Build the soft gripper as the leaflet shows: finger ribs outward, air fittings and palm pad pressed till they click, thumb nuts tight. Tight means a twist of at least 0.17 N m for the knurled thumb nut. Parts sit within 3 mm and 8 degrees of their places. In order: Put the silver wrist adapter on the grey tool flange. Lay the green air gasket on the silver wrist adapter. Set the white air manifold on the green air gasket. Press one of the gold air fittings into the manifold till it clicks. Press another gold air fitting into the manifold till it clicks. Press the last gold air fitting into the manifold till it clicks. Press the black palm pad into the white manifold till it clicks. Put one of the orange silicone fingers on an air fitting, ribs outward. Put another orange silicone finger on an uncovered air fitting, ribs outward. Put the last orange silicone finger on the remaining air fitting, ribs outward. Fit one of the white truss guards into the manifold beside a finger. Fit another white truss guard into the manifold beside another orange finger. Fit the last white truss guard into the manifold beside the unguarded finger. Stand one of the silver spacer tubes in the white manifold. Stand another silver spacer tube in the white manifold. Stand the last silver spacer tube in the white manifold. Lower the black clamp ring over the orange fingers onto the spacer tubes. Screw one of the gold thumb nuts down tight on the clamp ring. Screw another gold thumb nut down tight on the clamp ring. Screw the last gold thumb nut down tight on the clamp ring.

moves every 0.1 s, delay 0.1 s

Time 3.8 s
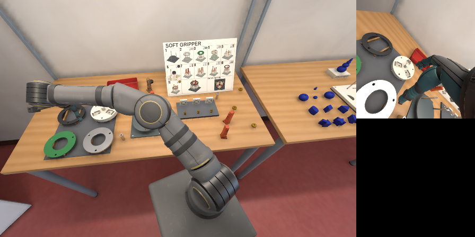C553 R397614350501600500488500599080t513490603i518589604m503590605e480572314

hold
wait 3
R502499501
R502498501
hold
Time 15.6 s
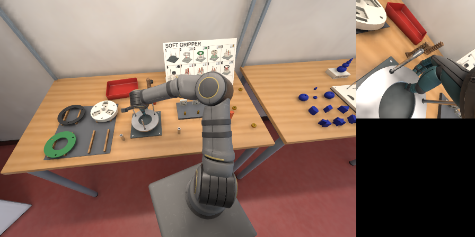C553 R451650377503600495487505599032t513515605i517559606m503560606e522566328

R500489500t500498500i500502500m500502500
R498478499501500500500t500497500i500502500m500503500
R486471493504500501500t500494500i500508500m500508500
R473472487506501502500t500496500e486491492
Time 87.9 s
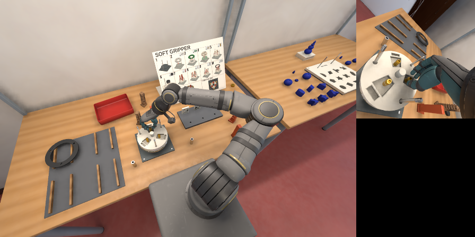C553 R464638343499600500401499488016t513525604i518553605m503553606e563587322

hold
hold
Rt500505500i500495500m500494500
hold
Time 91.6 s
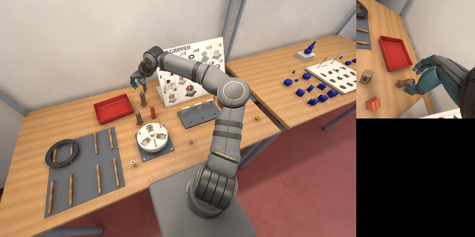C553 R449619389500600499416501554043t512511605i518567605m503567605e535575331

R482527555502524500500e450520513
R484532551502522500500
R486538543502519500500
R489542535501516500500
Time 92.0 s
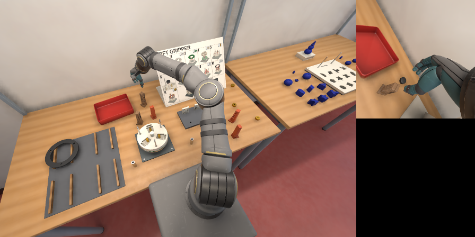C553 R443626407500600499432501574043t512511605i518567605m503567605e520581335

R492545526501512500500
R494545519501508499500
R497542512501505499500
R498537507
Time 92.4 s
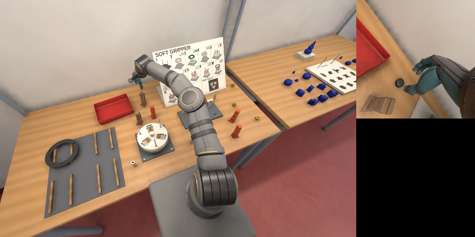C553 R440639416500600499444501583043t512511605i518567605m503567605e508590337

R500526503
hold
hold
hold
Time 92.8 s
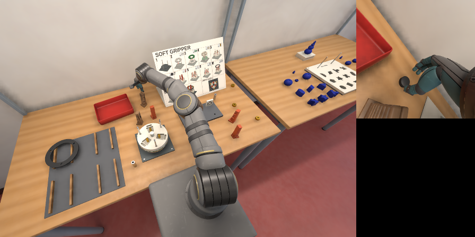C553 R440649418500600500446500584043t512511605i518567605m503567605e506595337

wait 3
R500499500
R500501500
R500510501
R501521502
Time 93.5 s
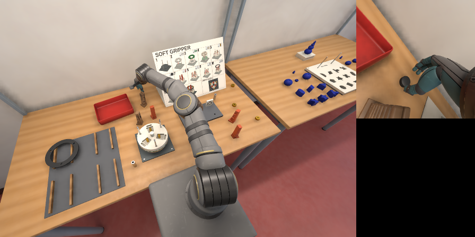C553 R439650418500600500446500584043t512511605i518567605m503567605e506595337

R501525502500500501500
R501523501
R500514500
R501508500
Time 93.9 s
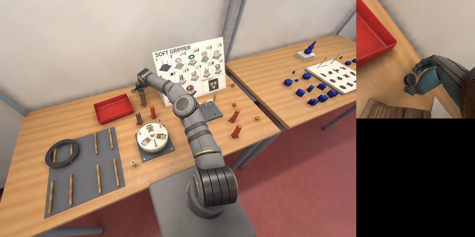C553 R440657419500600500446500584043t512511605i518567605m503567605e505598338

hold
hold
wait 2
Rt500506500i499495500m500495500
hold
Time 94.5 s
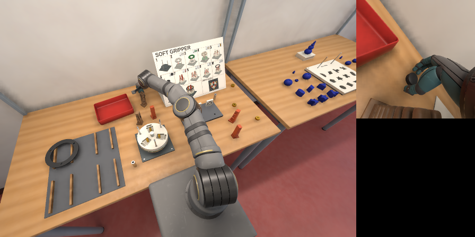C553 R440658419500600500446500584043t512511605i518567605m503567605e505599338

Rm500495500
R500500500t500505500i500496500m500495500
Rt500505500i500496500m500495500
Rt500505500i500496500m500495500
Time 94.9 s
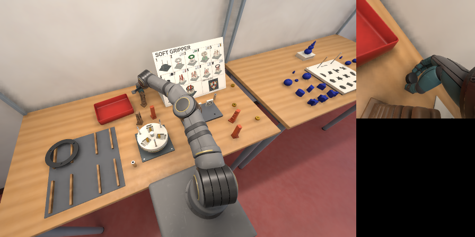C553 R440658419500600500446500584032t512516605i517561605m503561605e505599338

Rt500505500i500496500m500495500
Rt500506500i500496500m500495500
Rt500501500i500496500m500495500
Rt501505499i500499500m500499500
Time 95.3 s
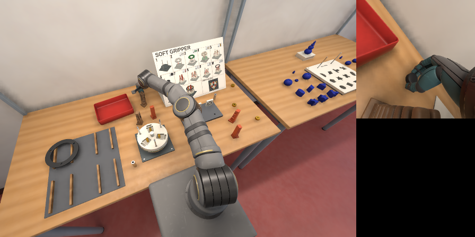C553 R440658419500600500446500584026t512518605i517557605m503556606e505599338

Rt501510498i500497499m500498499
Rt501516496i500494498m500497498
Rt501516496i500493498m500496498
Rt501516496i500492498m500494498
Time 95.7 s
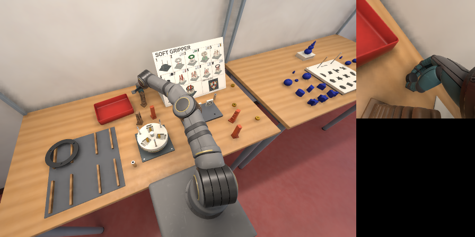C553 R440658419500600500446500584024t513520605i518557605m503556605e505599338

hold
hold
Rm501494498
hold
R500493500
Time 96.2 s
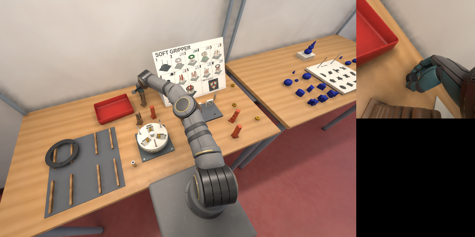C553 R440658419500600500446500584023t513521604i518556605m503556605e505599338

R498479499500499500500
R493463494500496500500e502485499
R485450485500492500500e503479498
R482448474500488500500
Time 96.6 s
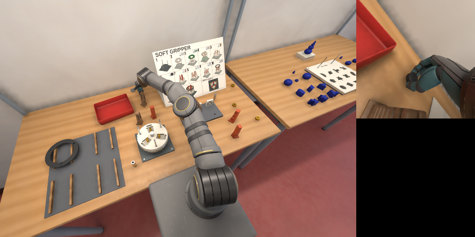C553 R438651418500600500444500583023t513521604i518556605m503556605e505595337

R484452462500487500500
R490459455500488500500
R496466451500490500500
R500472451500492500500
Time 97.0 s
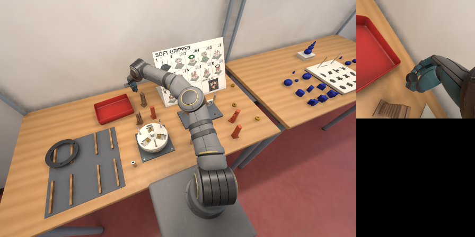C553 R434638408500600500435500576023t513521604i518556605m503556605e510587337

R502477452499493500500e529471490
R503479453499493500500
R503481455499493500500
R504482459499494500500
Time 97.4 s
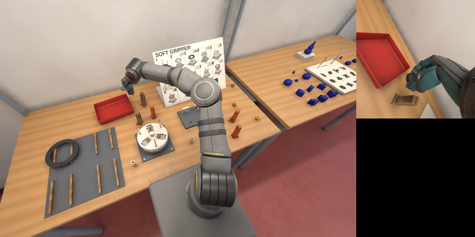C553 R433629393500600501429499570023t513521604i518556605m503556605e520576333

R504484462499495500500
R503488471499496500500
R502493482
R501497492
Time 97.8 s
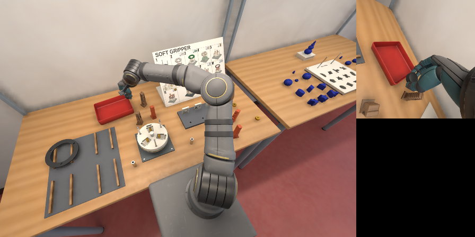C553 R434624381499600501425499566023t513521604i518556605m503556605e525569329

hold
hold
hold
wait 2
R501499500
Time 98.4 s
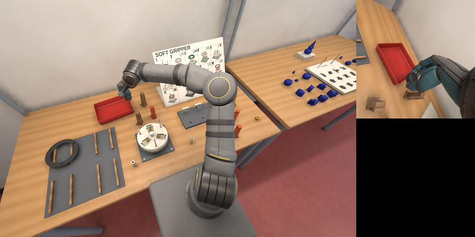C553 R435623378500600500424500565023t513521604i518556605m503556605e526568329

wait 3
B500499500
B496492500
B490479500
R503498500 B483465500
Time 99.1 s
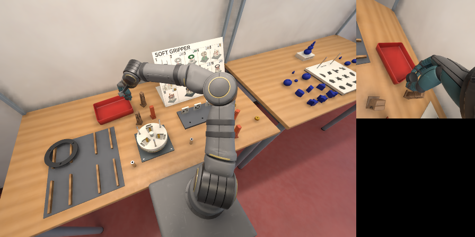C553 R435624378500600500424500565023t513521604i518556605m503556605e528568328

B479454500
B476448499
B476448499
B478454500
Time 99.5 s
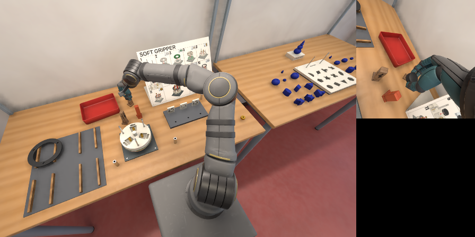C553 R435623378500600500424500565023t513521604i518556605m503556605e523568329

B483464500
B490478500
hold
hold
